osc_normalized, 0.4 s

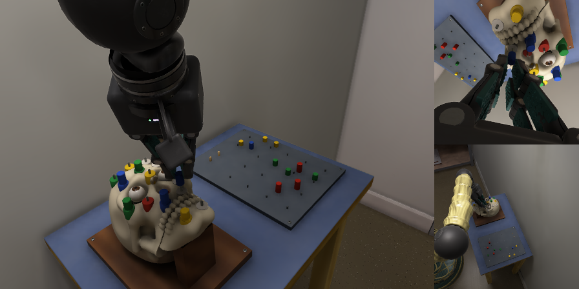R 547 107 186, 35 -25 -90, 58 81 0, 10. Camera 240 244 414, 71 -46 -54, -57 -82 -5

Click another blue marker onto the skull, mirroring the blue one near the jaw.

[0.007, -0.003, -0.071, 0.000, 0.000, 0.000, 1.00]
